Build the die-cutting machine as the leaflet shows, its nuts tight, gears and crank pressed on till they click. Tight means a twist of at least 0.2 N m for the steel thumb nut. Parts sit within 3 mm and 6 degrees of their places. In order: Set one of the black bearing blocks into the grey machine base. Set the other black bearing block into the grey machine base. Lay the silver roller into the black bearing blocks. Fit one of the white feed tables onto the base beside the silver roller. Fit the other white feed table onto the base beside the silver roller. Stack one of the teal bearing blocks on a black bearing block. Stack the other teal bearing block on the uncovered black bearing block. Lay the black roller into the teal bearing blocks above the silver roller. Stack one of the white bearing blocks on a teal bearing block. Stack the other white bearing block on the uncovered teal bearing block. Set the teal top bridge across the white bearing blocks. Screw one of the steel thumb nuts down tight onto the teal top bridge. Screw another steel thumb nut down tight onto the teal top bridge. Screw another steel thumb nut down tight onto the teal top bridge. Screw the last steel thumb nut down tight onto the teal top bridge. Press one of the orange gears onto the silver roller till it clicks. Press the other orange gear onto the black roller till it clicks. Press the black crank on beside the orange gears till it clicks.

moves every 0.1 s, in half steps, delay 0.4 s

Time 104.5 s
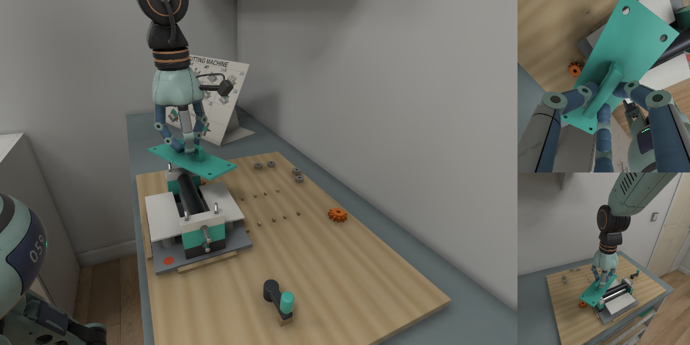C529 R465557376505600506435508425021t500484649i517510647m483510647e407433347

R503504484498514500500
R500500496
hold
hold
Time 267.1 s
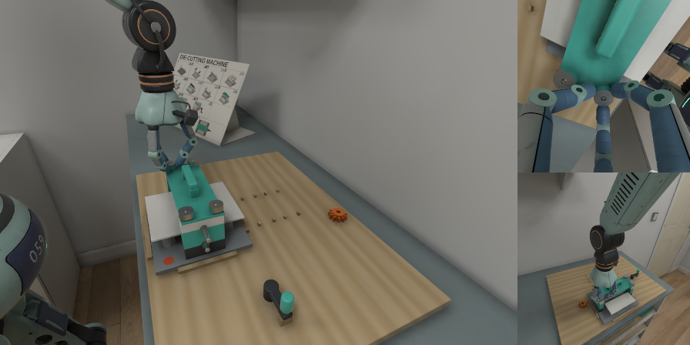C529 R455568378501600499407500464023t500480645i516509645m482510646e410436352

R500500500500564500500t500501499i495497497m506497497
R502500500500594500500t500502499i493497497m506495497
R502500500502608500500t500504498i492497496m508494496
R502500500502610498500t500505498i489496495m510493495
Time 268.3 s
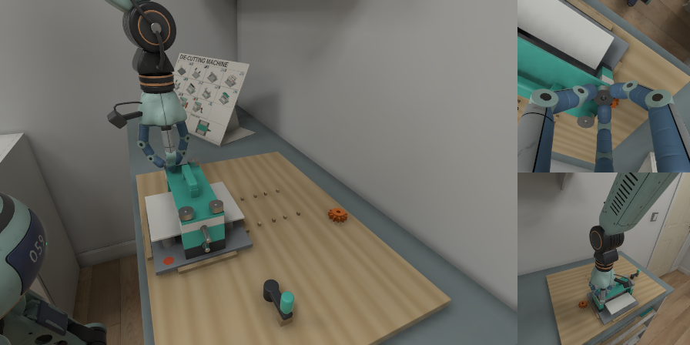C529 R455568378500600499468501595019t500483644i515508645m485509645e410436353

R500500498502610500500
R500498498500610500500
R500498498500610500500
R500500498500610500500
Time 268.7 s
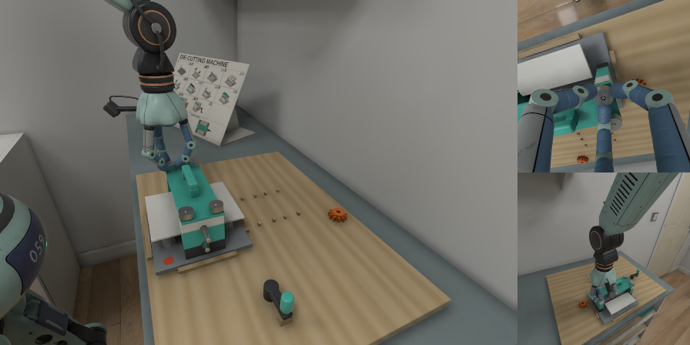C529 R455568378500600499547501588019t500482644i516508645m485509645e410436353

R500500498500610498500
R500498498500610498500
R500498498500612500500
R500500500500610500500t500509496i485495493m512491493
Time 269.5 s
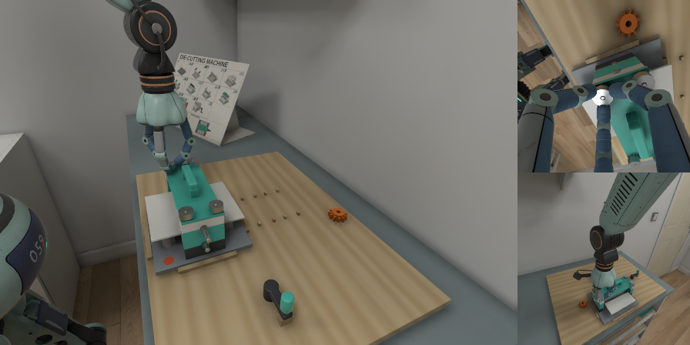C529 R455568378500600499585500447019t500482645i515507645m485508645e411436353

R500500500502610500500
R500500500500612498500
R500500500500610498500t500508496i487493492m513491492
R500498502500602500500
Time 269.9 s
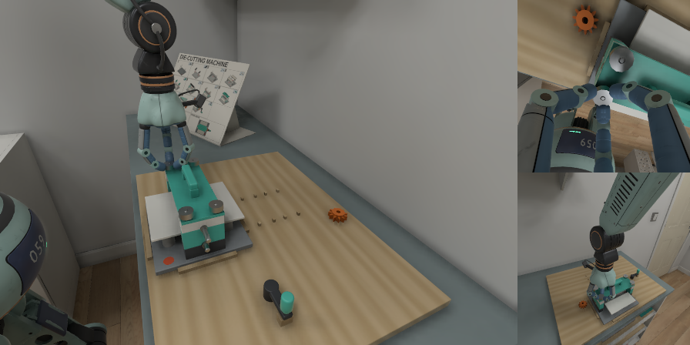C529 R455568378500600499519499402019t500482644i514508645m484508645e410436353

R500498502500566500500
hold
hold
hold
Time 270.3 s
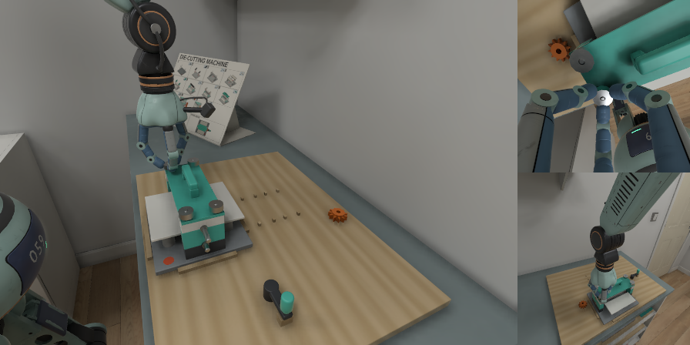C529 R455568378500600499441500419019t500482644i514508645m484508645e410436353

R502498500500496500500t500504499i493496497m507495497
R502498500500492500500t500499500i499500500m500500501
R502498502500482500500t500498500i501501500m499501500
R500500502500466500500
R500500500500436500500
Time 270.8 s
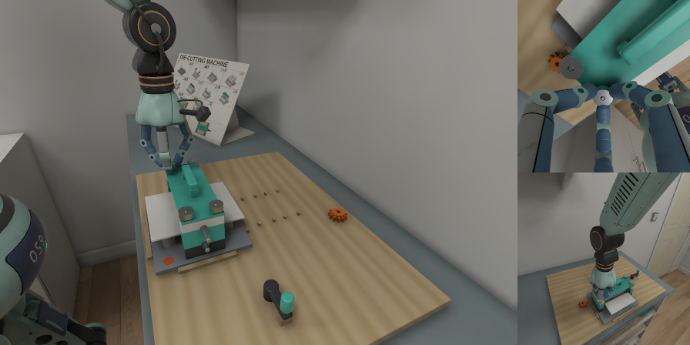C529 R455568378500600499427500432019t500482644i514508645m484508645e410436353

R500500500500408500500t500501500
R500500500500392500500
R500500500500390500500
R500500498500388502500
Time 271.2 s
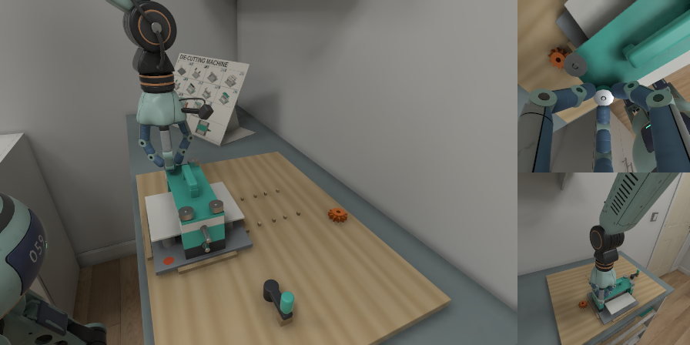C529 R455568378500600499437500422023t500480645i516510645m483509646e410436353

R500500500500390502500i500498500
R500500500500388500500
R500500500500390500500t500502499i500499500
R500500498498390500500
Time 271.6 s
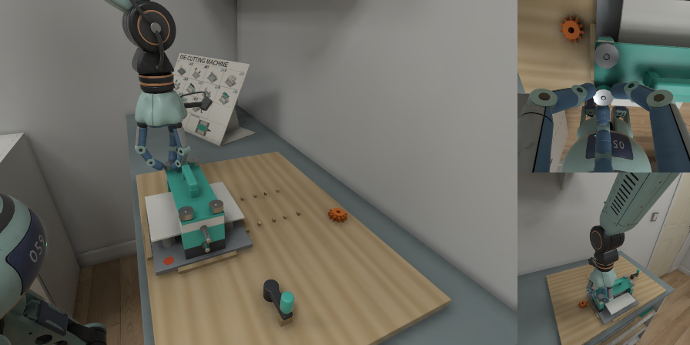C529 R455568378501600500507500400022t500481645i516510645m482509645e410436352

R500500500498390500500
R500500500500390502500t500502499
R500500498500390502500
R500500498500390500500t500502499
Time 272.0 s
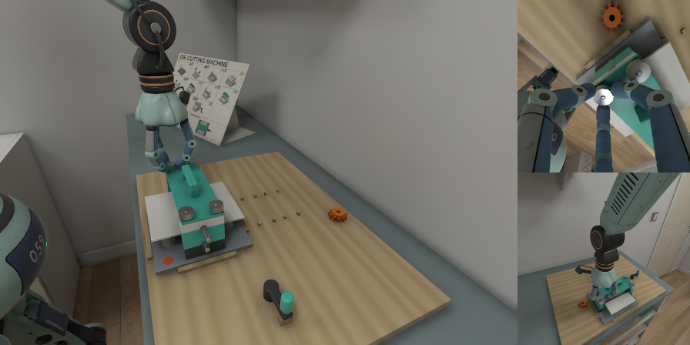C529 R455568378500600500577500437023t500480645i516509645m483509645e410436352

R500500500500392500500t500502499i499499499
R500500500500390500500
R500500500500390500500
R500500500498390500500t500502500i499497499
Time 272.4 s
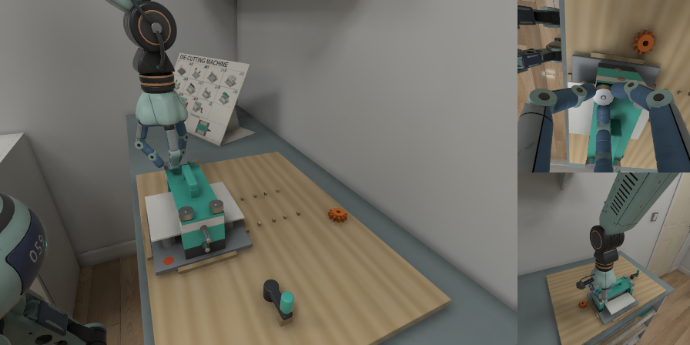C529 R455568378500600499599500514022t500481644i516509645m483509645e410436353

R500500500498390500500
R500500500500390502500
R500500498500390502500i498496499
R502500500500388500500t500502499
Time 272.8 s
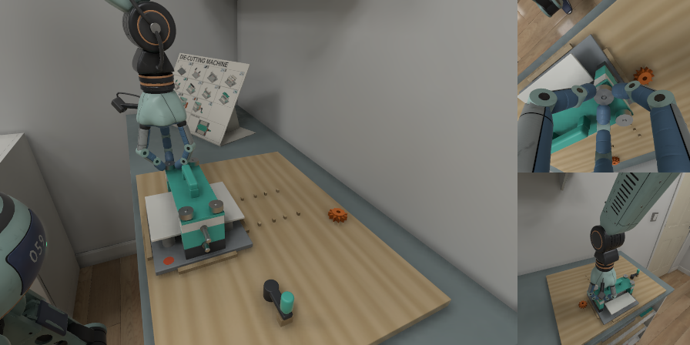C529 R455568378500600500558500582022t500481644i516511645m483510645e410436352

R502500500500388500500
R500500500498390500500
R500500500498390500500
R500500500500390500500
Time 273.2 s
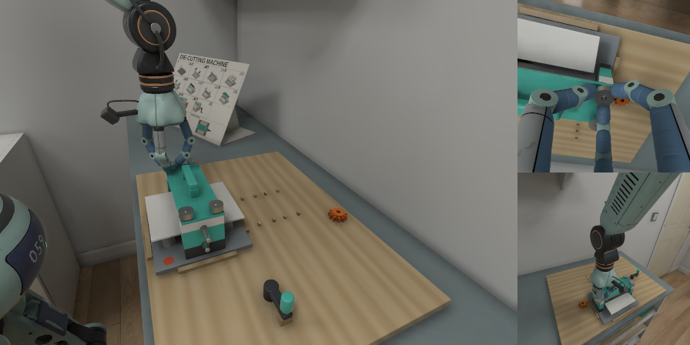C529 R455568378500600500480500598022t500482645i517509645m483509645e410436352

R500500500500390500500t500501499i498497498
R500500500500388500500
R500500500500398500500t500500499m502500499
R500500500500434500500i498497499
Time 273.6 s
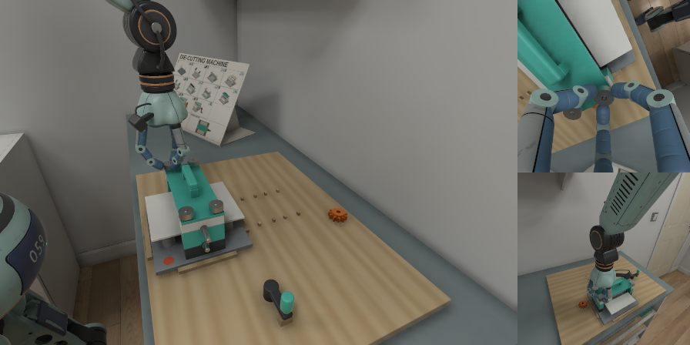C529 R455568378500600499414501552022t500482644i516509645m482509645e410436353

Rt500501500
Rt500501500
R502500500500500500500
Rt500501500
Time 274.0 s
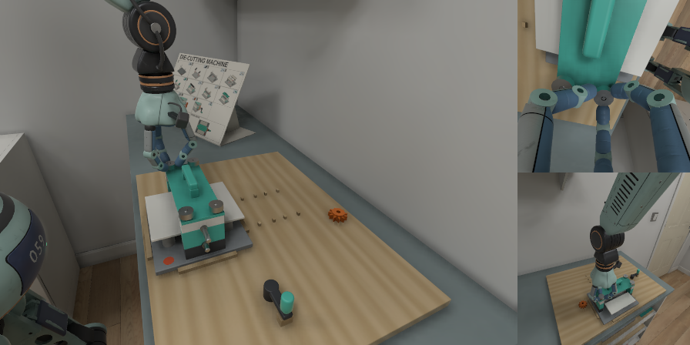C529 R455568378500600499403500474022t500482644i516509644m482509645e410436352

Rm502499500
R500500500t500498501i499499500m502500500
R500500500500504500500t500503499i493496497m508496497
R500500500500508500500t500508497i487492494m514492493
R500500500500518500500t500508497i489493494m512493494
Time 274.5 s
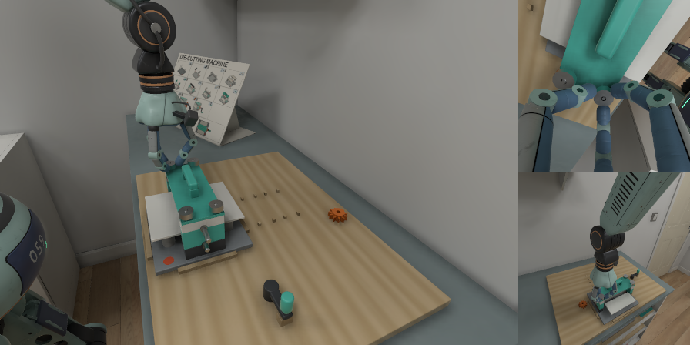C529 R455568378500600499407500464022t500482644i516509645m482510645e410436353

R502500500500532500500t500508497i487493494m513493493
R502500500500560500500t500509496i486493492m514492492
R502500500500588500500t500510495i484492491m516491491
R502500500500600500500t500511494i482490489m518489489
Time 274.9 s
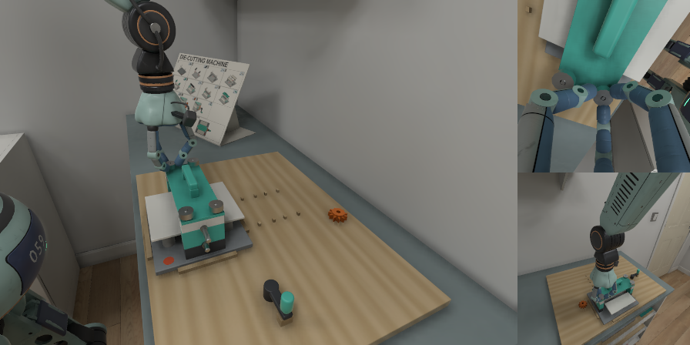C529 R455568378500600499405500469019t500482644i515508645m484509645e410436352

R502500500500602500500t500513493i480489487m520488487
R500500500500604498500t500513493i479488487m520487487
R500500498500602498500
R502500498500602500500
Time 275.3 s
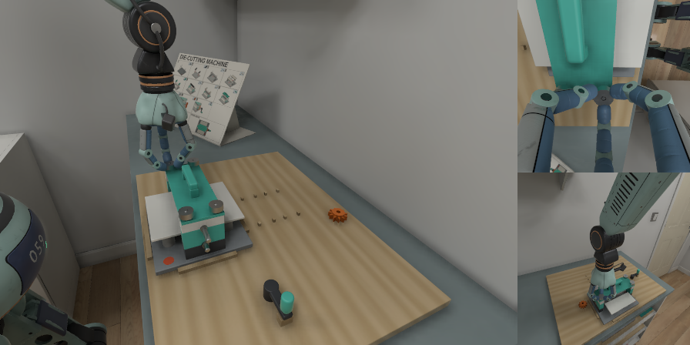C529 R455568378500600499402500518019t500483644i515508645m485510645e410436353

R502500498502602500500
R502500498502604500500
R502498498500604500500
R502500498500602500500
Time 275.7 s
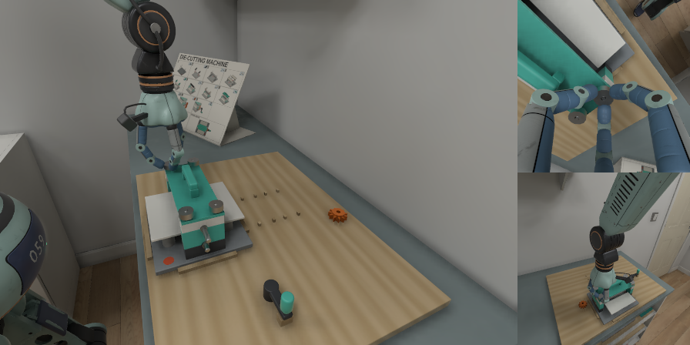C529 R455568378501600499441501581018t500483644i514508644m485509645e410436353

R500500498500602498500
R500498498500602500500
R500500498500602500500
R500500498500604500500
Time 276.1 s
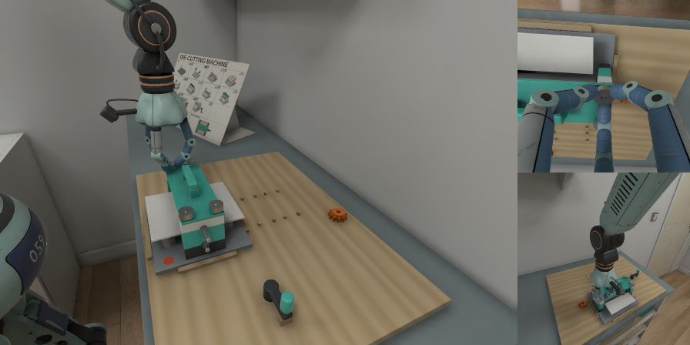C529 R455568378500600499514501599018t500483644i515508645m485509645e410436353

R500500498500604500500i478490486m518487488
R500500498500602500500
R500500498500602498500
R500500498500602498500
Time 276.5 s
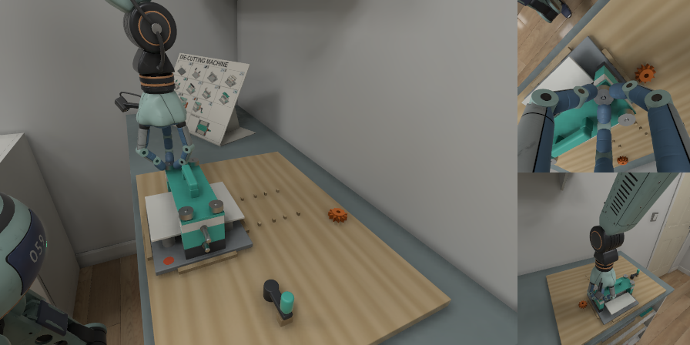C529 R455568378500600499578500562018t500483644i515508645m486509645e411436353

R500498498500602500500
R500498498500602500500
R500500500500598500500
R498500500500588498500
